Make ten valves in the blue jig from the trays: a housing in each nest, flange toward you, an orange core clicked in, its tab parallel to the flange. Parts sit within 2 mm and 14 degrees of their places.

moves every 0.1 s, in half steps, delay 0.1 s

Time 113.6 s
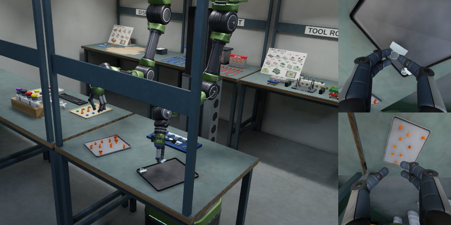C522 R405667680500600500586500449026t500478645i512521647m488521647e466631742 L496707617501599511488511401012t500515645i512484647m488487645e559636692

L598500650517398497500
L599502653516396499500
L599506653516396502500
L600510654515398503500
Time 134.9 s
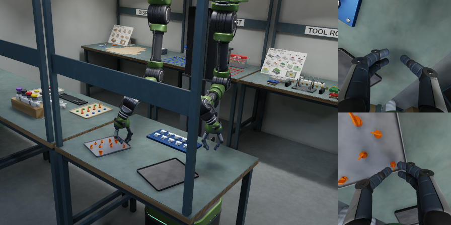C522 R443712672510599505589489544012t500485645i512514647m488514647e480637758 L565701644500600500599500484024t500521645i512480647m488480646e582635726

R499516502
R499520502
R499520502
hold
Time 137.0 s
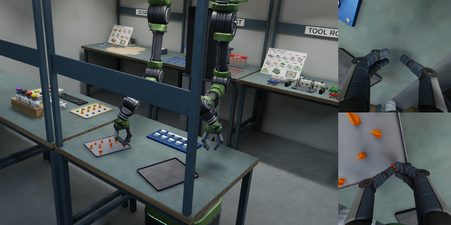C522 R443712672510599505589489544000t500492645i512507647m488508647e480637757 L565701644500600500599500484024t500521645i512480647m488480646e582635726

R573450516494488498500
R614462521492482497500
R646476527492476494500
R661486530490474493500
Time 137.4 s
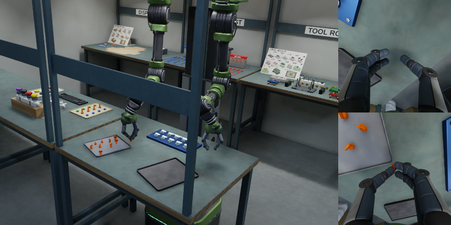C522 R456705674511599502586490551000t500492645i512507647m488507647e483637765 L565701644500600500599500484024t500521645i512480647m488480646e582635726

R667494532491474491500
R667498532490476490500
R668500531490476490500
R668502531490474490500
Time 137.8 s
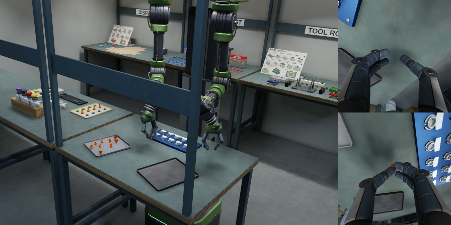C522 R480703678514599499578490562000t500492645i512507647m488507647e484638776 L565701644500600500599500484024t500521645i512480647m488480646e582635726

R668502531493474490500
R668502531493474490500
R668504531493474490500
R668510531491474489500
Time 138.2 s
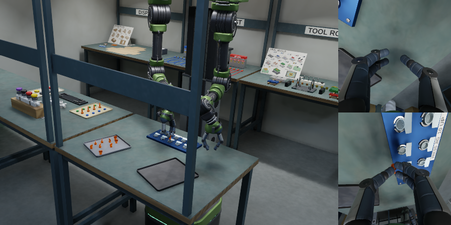C522 R511704683519598496566490574000t500492645i512507647m488507647e482637779 L565701644500600500599500484024t500521645i512480647m488480646e582635726

R652518529494476488500
R624524523495480489500i500495498
R583524516
R546516508499492494500
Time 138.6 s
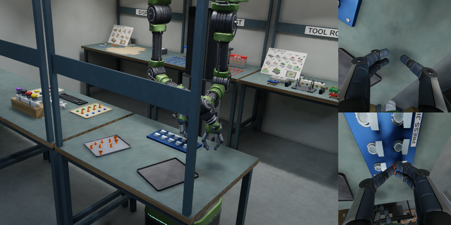C522 R535707688524597496555490583000t500492645i512507647m488507647e482638775 L565701644500600500599500484024t500521645i512480647m488480646e582635726

hold
hold
hold
hold
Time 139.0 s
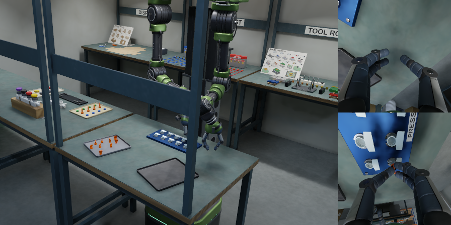C522 R539708688526596496553489584000t500492645i512507647m488507647e483638773 L565701644500600500599500484024t500521645i512480647m488480646e582635726

hold
R500506500499498502500
R500510497
R500512497
R500512500
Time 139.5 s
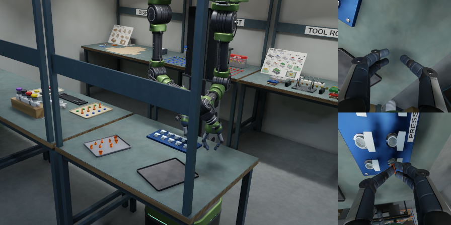C522 R539709688526597496553490584000t500492645i512507647m488507647e483638773 L565701644500600500599500484024t500521645i512480647m488480646e582635726

R499510502
R499508502
R499506502500498503500
R502504501504498508500
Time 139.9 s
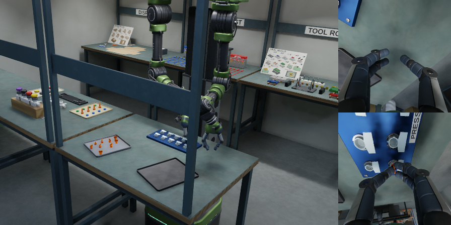C522 R539711688525597496552490585000t500492645i512507647m488507647e484638773 L565701644500600500599500484024t500521645i512480647m488480646e582635726

R506502499511500515500
R508500496515500523500
R509500494519500529500
R509502494519500529500
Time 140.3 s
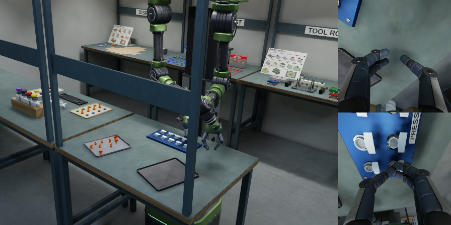C522 R539712687516599502553490584000t500492645i512507647m488507646e487638769 L565701644500600500599500484024t500521645i512480647m488480646e582635726

R508502496513500519500
R504504501
hold
hold
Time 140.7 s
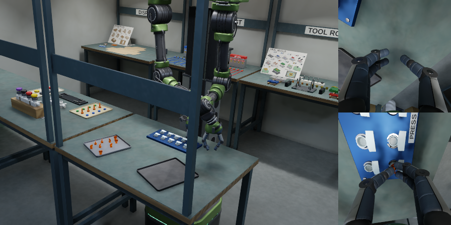C522 R541712687506599509554489583000t500492645i512507647m488507646e493637762 L565702644500600500599500484024t500521645i512480647m488480646e582635726

hold
R499502502
hold
hold
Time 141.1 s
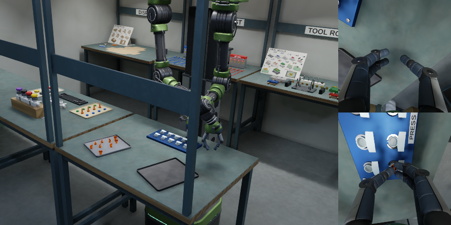C522 R540712687506599509554489584000t500492645i512507647m488507646e493637761 L565701644500600500599500484024t500521645i512480647m488480646e582635726

hold
hold
Rt500504498i500496498m500497499 L513498485500496500500
Rt500501500i500499500m500499500 L529498464500492500500
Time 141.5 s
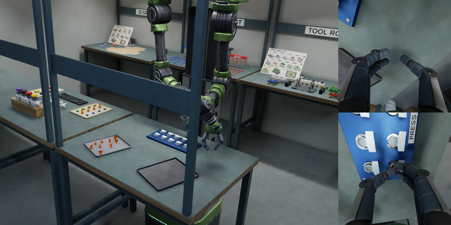C522 R540712687506599509554489583000t500492645i512507647m488507646e493637761 L565701644500600500599500484024t500521645i512480647m488480646e582635726

Rt500499500i500501500m500501500 L552498429500484500500
Rt500498500i500503500m500502500 L572498401500480500500
Rt500497500i500504500m500504500 L583498382498476499500
Rt500496500i500505500m500505500 L590498375500474497500
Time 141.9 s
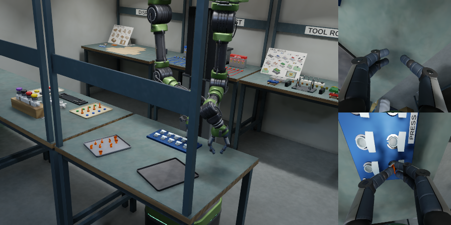C522 R540712687506599509554489583001t500490646i512509647m488509647e493637761 L573701632499600500600501493024t500521645i512480647m488480646e577637719

Rt500495500i500505500 L592498377500474497500
Rm500503500 L593498375498474499500
Rt500498500m500502500 L592498377498474499500
L589496381498474499500
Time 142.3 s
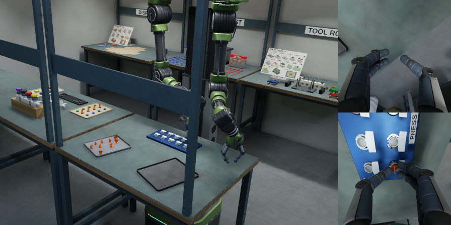C522 R540712687506599509554489583011t500485646i512513647m488513647e493637761 L589702611499600500600501508024t500521645i512480647m488480646e573637698

L574496401498478499500
L556494427498484499500
L532496459498490499500
R499496504 L515496483
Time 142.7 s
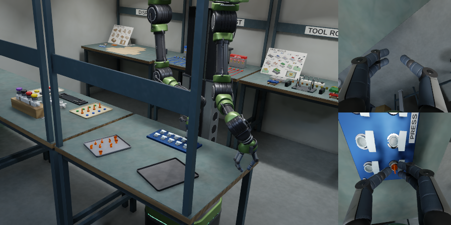C522 R540712686506599509554489583012t500485646i512514647m488514647e493637762 L600702594499600500598500520024t500521645i512480647m488480646e576633677

R499480504
R495462504
R477456501500502500500
R450460501500506500500
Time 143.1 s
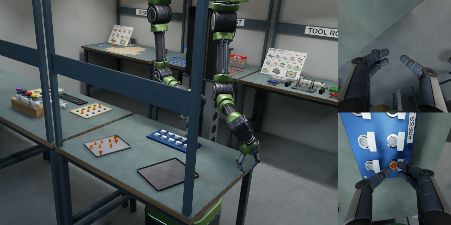C522 R540709687506599509554489583012t500485646i512514647m488514647e492637762 L602701593500600500598500521024t500521645i512480647m488480646e576632674

R410470501500508500500
R372478503500512500500
R348488506500512500500
R339494504499514502500
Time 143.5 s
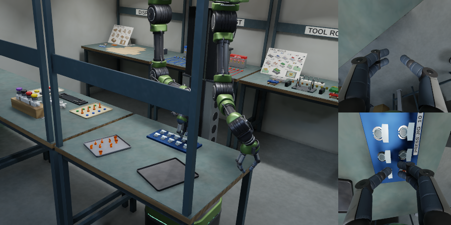C522 R525704686507599509558489581012t500485646i512514647m488514647e487638768 L602701593500600500598500521024t500521645i512480647m488480646e576632674

R337498503499514502500
R337498503499514502500
R337498503499512502500
R337498503499512502500
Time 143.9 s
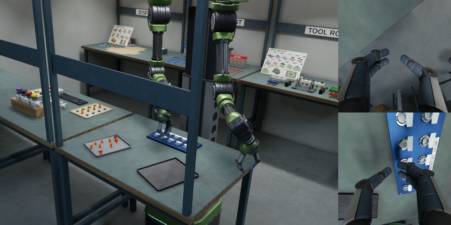C522 R498703687508599509564488576012t500485646i512514647m488514647e483638778 L601701593500600500598500521024t500521645i512480647m488480646e576632674

R336498502499514502500
R334500503500514503500
R334500503500514503500
R336500502499514502500
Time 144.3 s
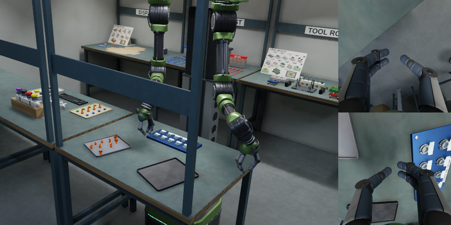C522 R474703687509599508569488571012t500485646i512514647m488514647e485637781 L602701593500600500598500521024t500521645i512480647m488480646e576632674

R336500502499514502500
R336502502499514502500
R334508501500512503500
R338520501500512503500
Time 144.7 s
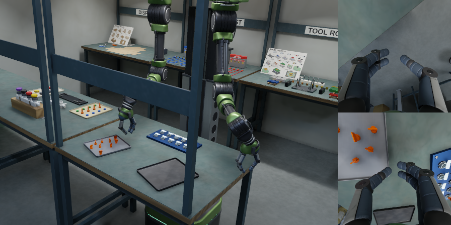C522 R443704687509599507575488565012t500485646i512514647m488514647e486638775 L601701593500600500598500521024t500521645i512480647m488480646e576632674

R363536502500510503500
R397546502499510502500
R439538503
hold
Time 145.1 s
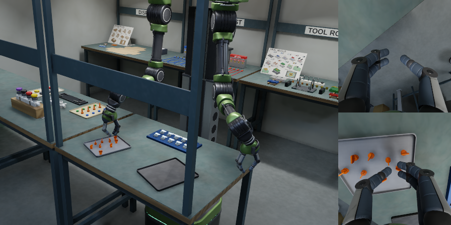C522 R422710688510599507579488560012t500485646i512514647m488514647e480637765 L601701593500600500598500521024t500521645i512480647m488480646e576632674

hold
R499502502
hold
hold
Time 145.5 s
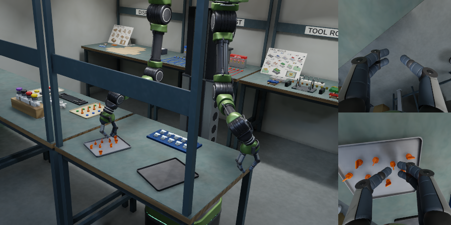C522 R420711688509599506580489559012t500485646i512514647m488514647e479637763 L601701593500600500598500521024t500521645i512480647m488480646e576632675

R499510502500498500500
R499518502
R500524503500498500500
R500520503
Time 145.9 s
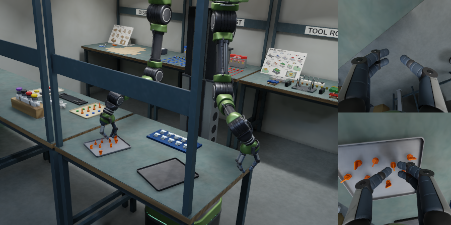C522 R420713688509599507579489560012t500485646i512514647m488514647e478637763 L601701593500600500598500521024t500521645i512480647m488480646e576632674

R500514503
hold
hold
R499498502
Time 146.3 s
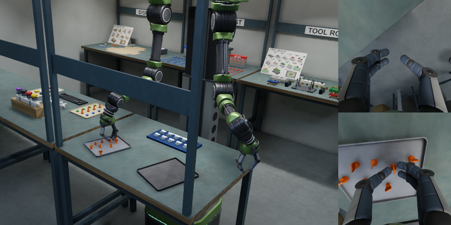C522 R420716688509599507579489560012t500485646i512514647m488514647e478637763 L601701593500600500598500521024t500521645i512480647m488480646e576632674

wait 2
Rt500505500i500495500m500495500
hold
Rt500505500i500495500m500495500
Rt500505500i500495500m500495500
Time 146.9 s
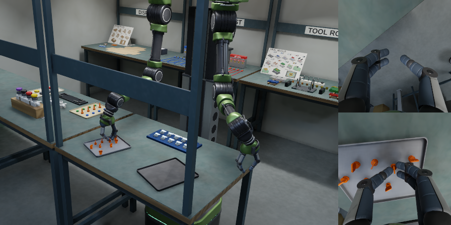C522 R419716688509599507579489560004t500489646i512510647m488510647e478637763 L601701593500600500598500521024t500521645i512480647m488480646e576632674

Rt500505500i500495500m500495500
Rt500503500i500497500m500498500
Rt500503498i500498499m500498499
Rt500505497i500497498m500496498
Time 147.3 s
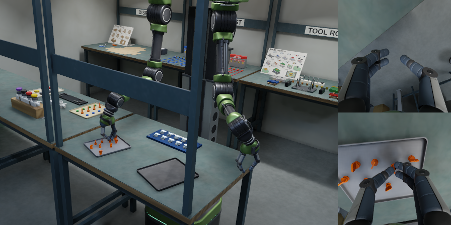C522 R419715688509599507579489560000t500491646i512508647m488508647e478637763 L601701593500600500598500521024t500521645i512480647m488480646e576632674

R500488503
R500464503t500507498i500494498m500494498
R512446501500498500500
R536442499498496499500m500495498
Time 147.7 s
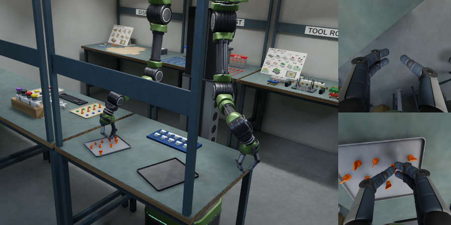C522 R419712688509599507579489560000t500492646i512508647m488507647e478637763 L601701593500600500598500521024t500521645i512480647m488480646e576632674

R574450497497492498500
R615462492494490495500
R646476490492488494500
R663486487491486491500
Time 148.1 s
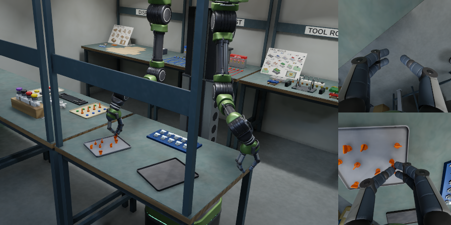C522 R432704686510599505576490564000t500492646i512508647m488507647e483638768 L601701593500600500598500521024t500521645i512480647m488480646e576632674

R667494488491486491500
R668498486491486491500
R667502488491486491500
R667502488493486490500
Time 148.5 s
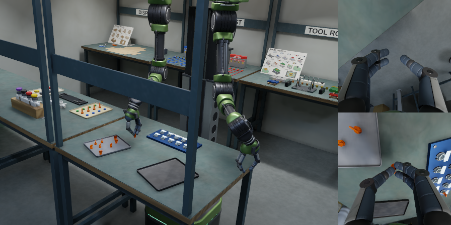C522 R457703684513599501571490570000t500492646i512508647m488507647e486638778 L602701593500600500598500521024t500521645i512480647m488480646e576632674

R668502486493486490500
R668500486493486490500
R668500486493486490500
R668500486493486490500
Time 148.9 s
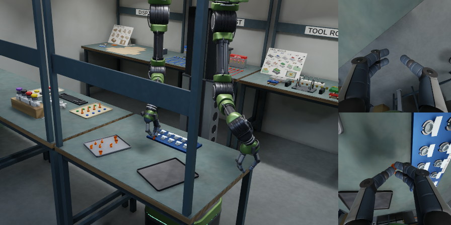C522 R488704681517598498564490576000t500492646i512508647m488507647e484637781 L601701593500600500598500521024t500521645i512480647m488480646e576632674

R669504485493486490500
R669510485495486489500
R653518487495488489500
R623524490496490492500
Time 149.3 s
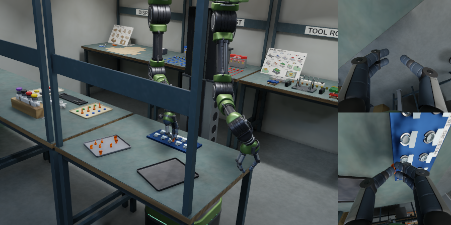C522 R516705678522597496557490581000t500492646i512508647m488507647e483638775 L601701593500600500598500521024t500521645i512480647m488480646e576632674

R582524496497492493500
R546516498
hold
hold
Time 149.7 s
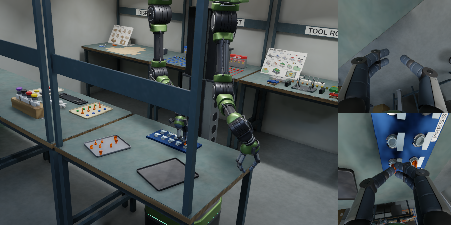C522 R530708676525597496553489584000t500492646i512508647m488507647e486638769 L602701593500600500598500521024t500521645i512480647m488480646e576632674

R500498503498500499500
R499498502
R499500502
R500504500499494502500
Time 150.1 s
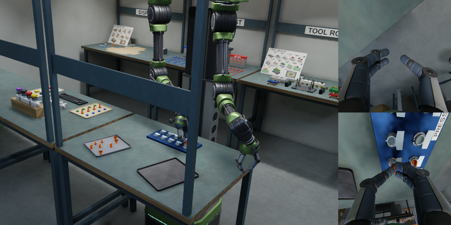C522 R530708676526597496553489584000t500492646i512508647m488507647e486638769 L601701593500600500598500521024t500521645i512480647m488480646e576632674

R500508497497490500500
R500510497497490500500
R500510500
R498510503
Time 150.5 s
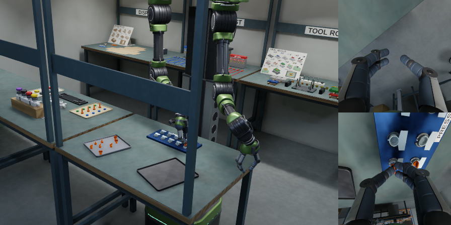C522 R530710675526597496549490586000t500492646i512508647m488507647e486638769 L602701593500600500598500521024t500521645i512480647m488480646e576632674

R498508503
R498506503502500504500
R502504501506500509500
R506504499510500517500
